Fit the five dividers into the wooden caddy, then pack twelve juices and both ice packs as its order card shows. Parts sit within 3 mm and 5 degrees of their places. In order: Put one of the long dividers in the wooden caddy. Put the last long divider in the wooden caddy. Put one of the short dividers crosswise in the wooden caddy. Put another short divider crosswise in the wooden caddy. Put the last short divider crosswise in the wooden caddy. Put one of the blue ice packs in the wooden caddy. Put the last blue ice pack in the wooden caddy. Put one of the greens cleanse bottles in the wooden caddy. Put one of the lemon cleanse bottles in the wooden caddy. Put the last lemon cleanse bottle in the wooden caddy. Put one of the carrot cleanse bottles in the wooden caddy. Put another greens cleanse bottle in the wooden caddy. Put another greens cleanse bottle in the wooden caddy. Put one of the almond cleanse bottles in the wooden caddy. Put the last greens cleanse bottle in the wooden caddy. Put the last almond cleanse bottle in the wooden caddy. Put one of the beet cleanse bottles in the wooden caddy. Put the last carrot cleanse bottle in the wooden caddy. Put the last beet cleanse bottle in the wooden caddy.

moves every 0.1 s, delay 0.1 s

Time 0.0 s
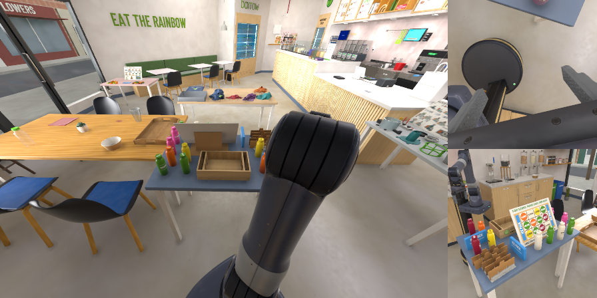C538 R575615358500600500586501551110e530533291 E469537

hold
R500497500
R500491500e500491500
R500482500e500482500
R499476500e500477499
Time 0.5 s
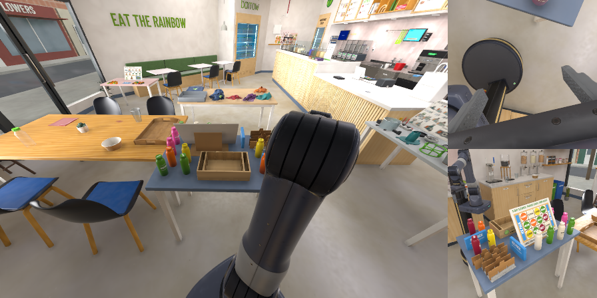C538 R575615358500600500586500551110e530533291 E469537

R499473499e499478499
R500476499e499479499
R500478500e500479500
R500480500e500479501
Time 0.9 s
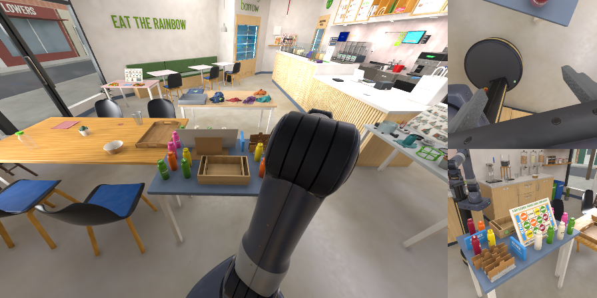C538 R575613358499600500586501551110e530534291 E469537

R500484500e501479501
R500491500e501485502
hold
hold
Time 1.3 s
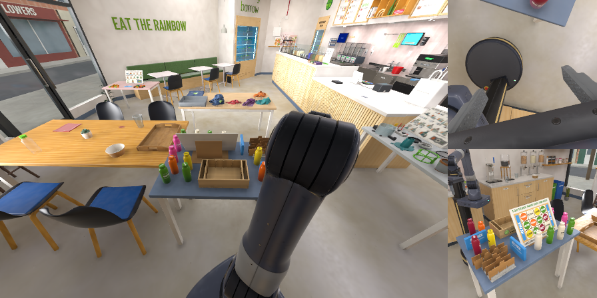C538 R575615358499600500586501551110e530533291 E469537

hold
hold
hold
B503499497
B511498490
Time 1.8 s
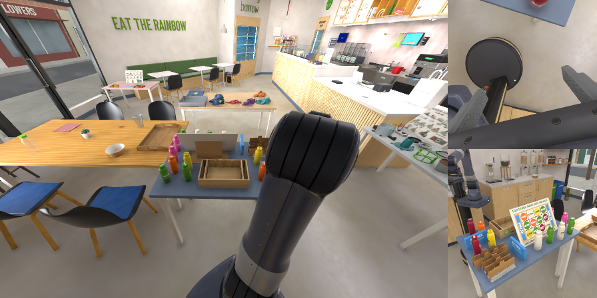C538 R575615358499600500586501551110e530533292 E469537

B522496481
B532493473
B540491465
B548489458
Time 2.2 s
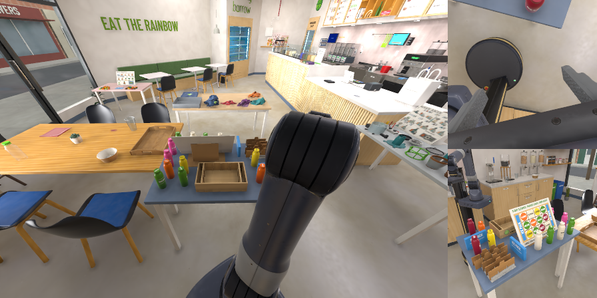C538 R575615359499600500586500551110e530533292 E469537

B555488452
B560486448
B563485445
B565484442
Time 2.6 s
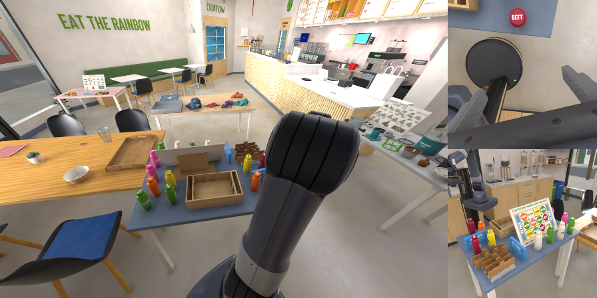C538 R575615358499600500586500551110e530533292 E469537

B566484441
B565484443
B562485446
B556487451
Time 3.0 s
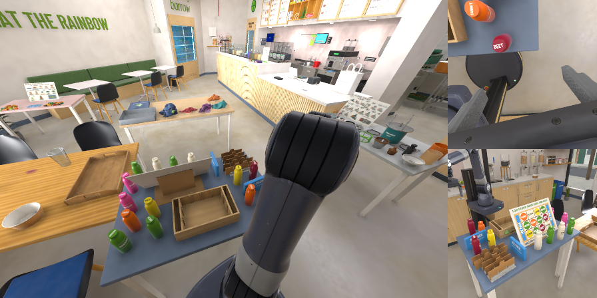C538 R575615358499600500586501551110e530533292 E469537

B550489455
B543490462
B535492470
B525495478
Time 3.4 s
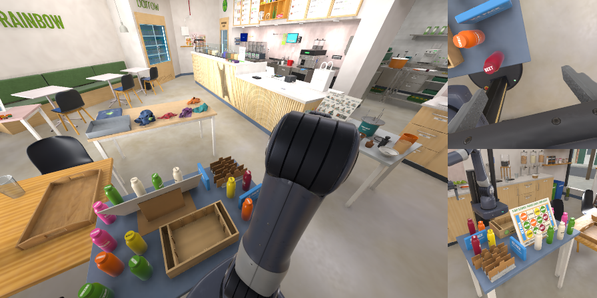C538 R575615358500600500586501551110e530533293 E469537

B515497486
hold
hold
hold
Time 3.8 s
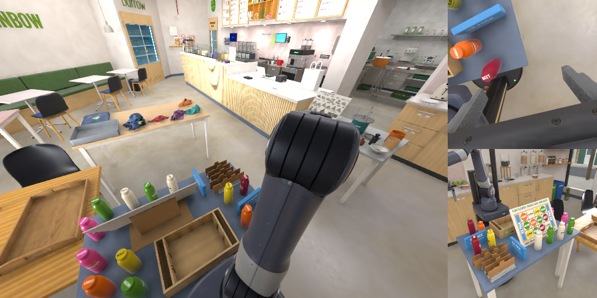C538 R575615358499600500586501551110e530533291 E469537

hold
hold
hold
hold
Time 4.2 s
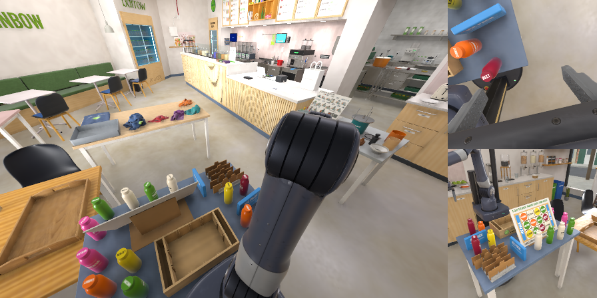C538 R575615358499600500586501551110e530533291 E469537

E512510
E539530
E569554
E588569
E585567
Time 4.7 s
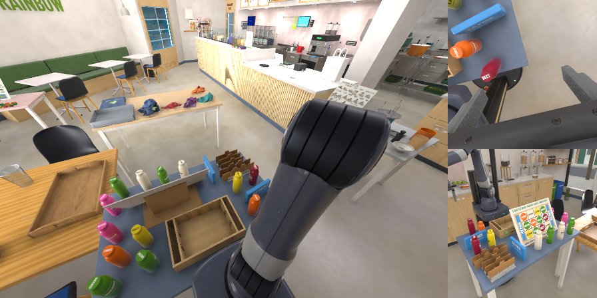C544 R591613349499600500592501540110e538531288 E476543

E560548
hold
hold
hold
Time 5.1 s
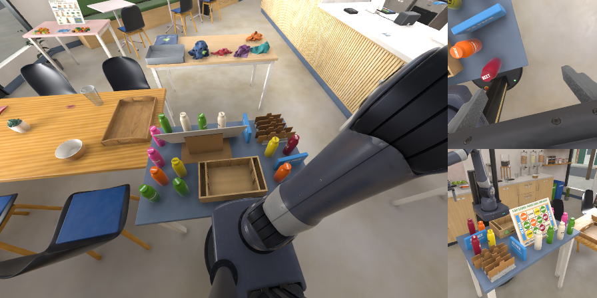C557 R622608319499600500599501511110e554527277 E493557

hold
hold
hold
R496503509500505500460
R492508519500511500460
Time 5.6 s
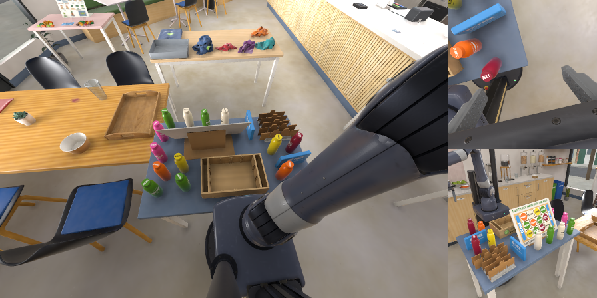C558 R622609320499600500600501507106e554527278 E494557

R487513532500518500460
R484516541500524500460
R482518545500526500460
R482518545501526500460
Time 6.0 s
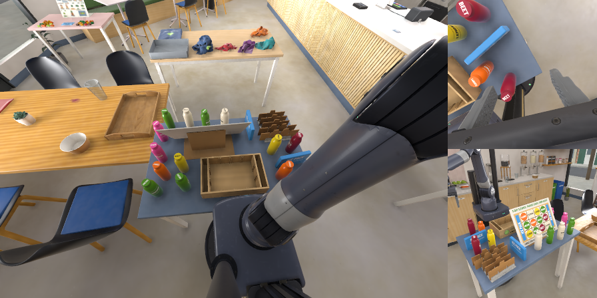C558 R617614334500600499598500480074e556528282 E494557

R481518545501527500460
R481518545501527500463
R481518545501527500500
R482518545501527500500
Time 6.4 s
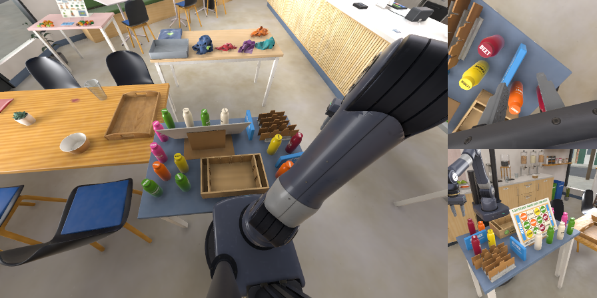C558 R609623353500600500582500443038e559531292 E494557

R482518545501527500500
R482519545501527500500
R482519544501526500500
R482520544501526500500
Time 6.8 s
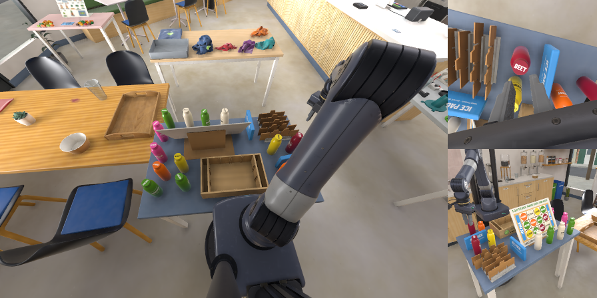C558 R600632375500600500549500413024e562539309 E494557

R483525541500525500500
R485531537500523500500
R489538527501517500500
R493541516501510500500
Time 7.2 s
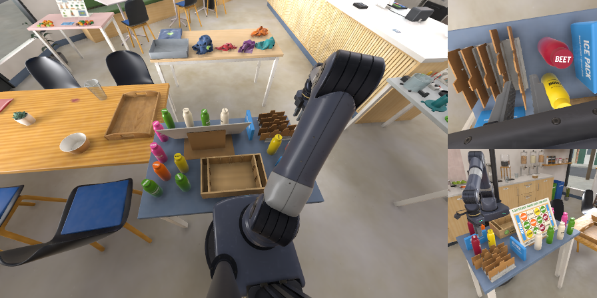C558 R594645391500600499518499402024e563549323 E494557

R497534507501505500500
R499523502
R500511499
hold
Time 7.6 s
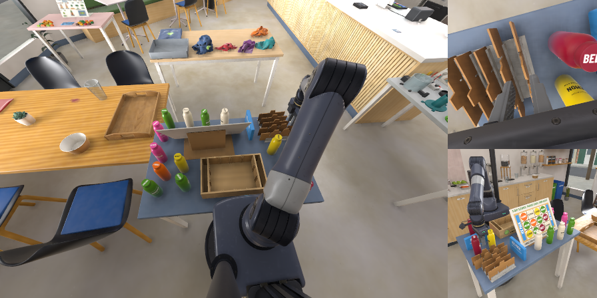C558 R593656393500600499514499401024e564553327 E494557

hold
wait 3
R500498498
hold
hold
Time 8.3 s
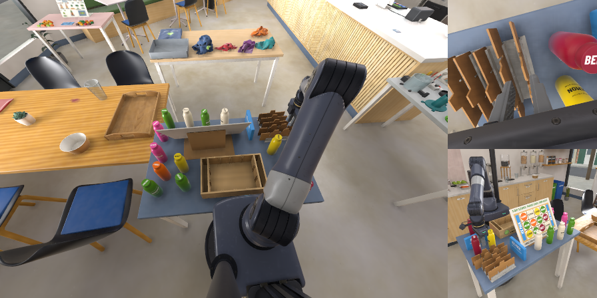C558 R593656393500600500514500401024e564554327 E494557

hold
R499508498500501501500
R498518497500502501500
R498526497
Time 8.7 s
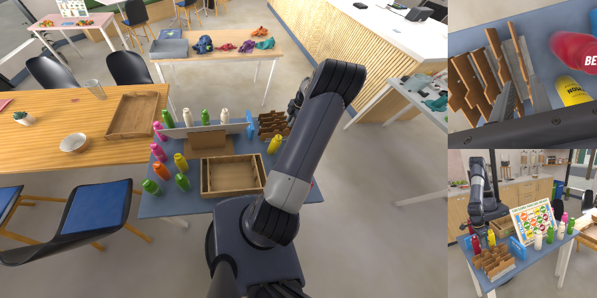C558 R593659393499600500513500401024e564554328 E494557

R498529498
R499526499500500500500
R500521499
R500514499
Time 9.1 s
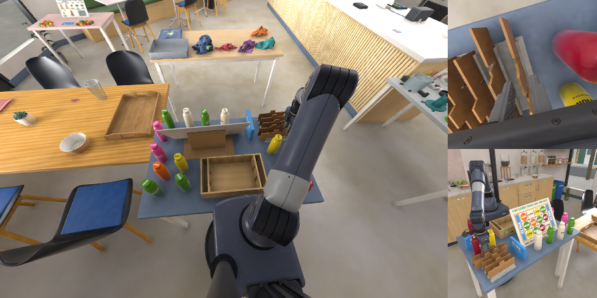C558 R592670392499600499512499401024e566559332 E494557

R500508499
R499503499
hold
hold
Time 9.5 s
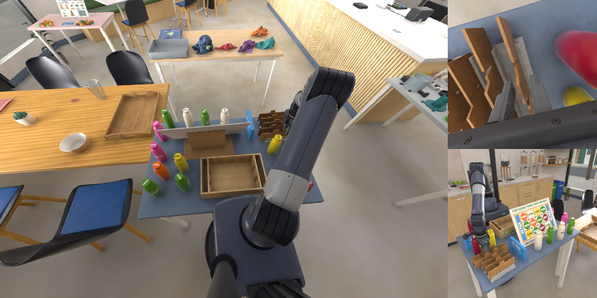C558 R592674392499600499512500401024e567561333 E494557

hold
R500499499500500500476
hold
hold
hold
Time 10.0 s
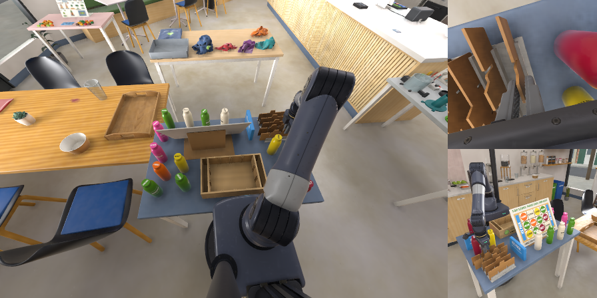C558 R592674392499600499512499401007e567561333 E494557

hold
hold
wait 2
R500488499
R500475499
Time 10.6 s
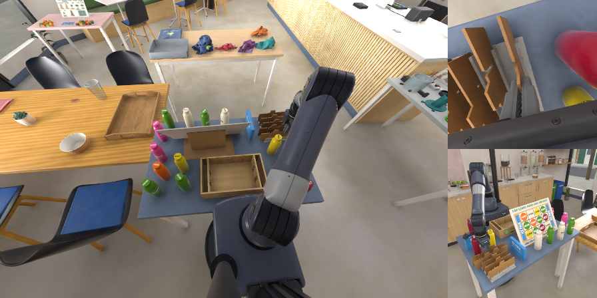C558 R592672392499600499512500401003e566560332 E494557

R500459499
R500448499
R498445495
R495447489
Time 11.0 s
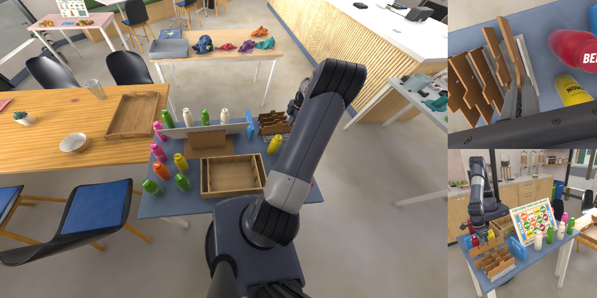C558 R592652391499600500512500401003e563551325 E494557

R489454477499501500500
R482462467498501500500
R476474460498500500500
R473484458498500500500
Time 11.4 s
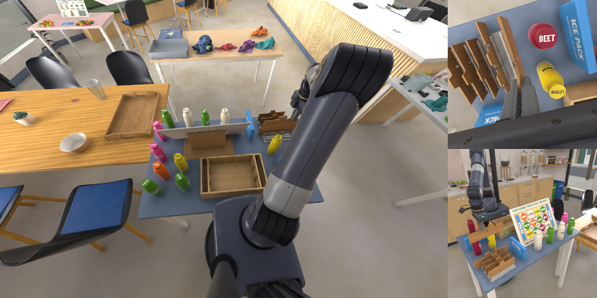C558 R586637381500600498511499401003e558541315 E494557

R470492458497501499500
R468496460
R466498463498501500500
R464499465498501500500
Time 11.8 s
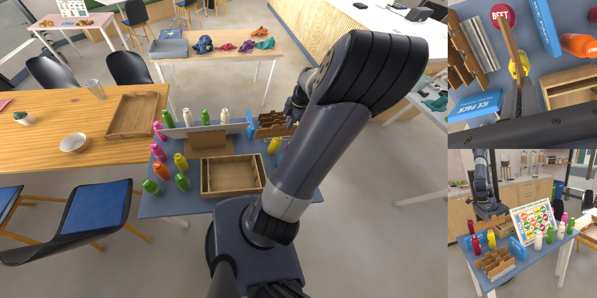C558 R573633364501600496510496401003e549532301 E494557

R462499467497500500500
R460499470498500500500
R458500473498501500500
R457500475498501500500
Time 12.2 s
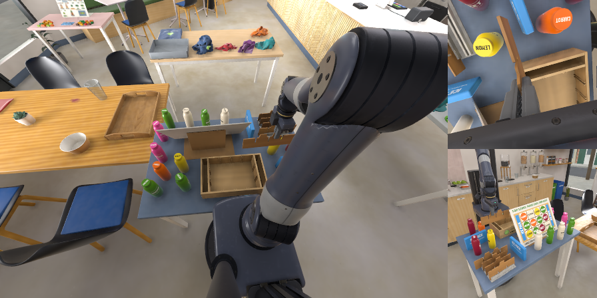C558 R554633349502600492509492401003e540526286 E494557

R455500478498501500500
R453502481498501500500
R452507484498500500500
R452514486498500501500
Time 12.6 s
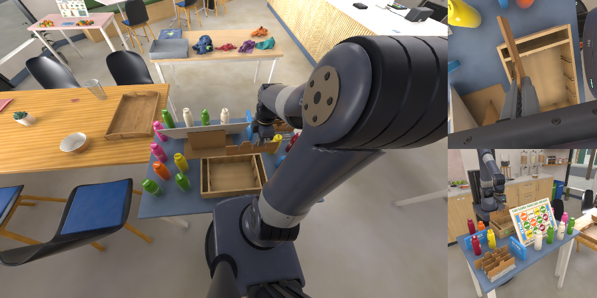C558 R534635340503599490508489401003e536525280 E494557

R457525490498501501500
R466534493
R480533497
R491525499
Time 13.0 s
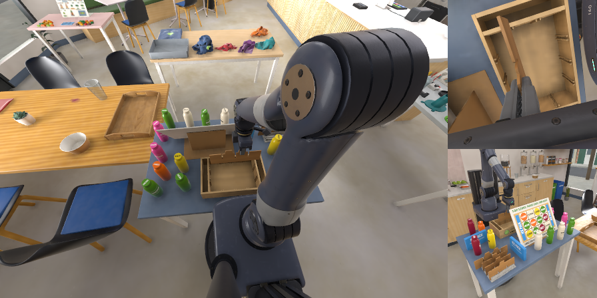C558 R520646336503599488508487401003e532526286 E494557

R498513500
R500504500500500500500
hold
hold
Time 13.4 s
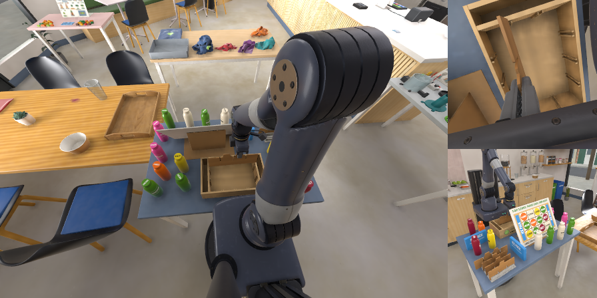C558 R519651337503599488508487401003e530528292 E494557

hold
hold
hold
R501500501
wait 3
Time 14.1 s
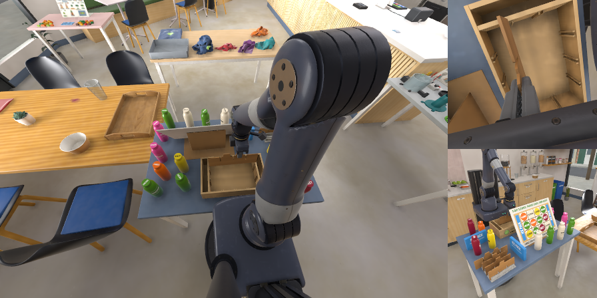C558 R519651337503599488508487401003e530528292 E494557

R500504495
R500509492
R500510494
R501508497
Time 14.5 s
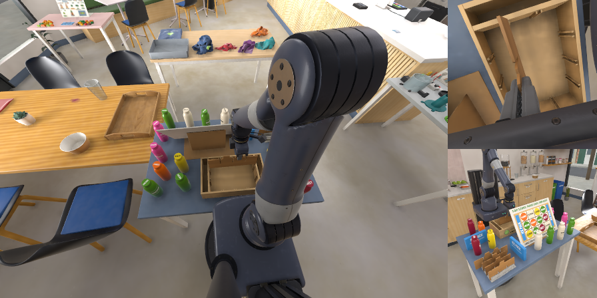C558 R519654335503599488508487401003e530528293 E494557

R499504499
R498502500
R499503500500500502500
R502506501500501503500
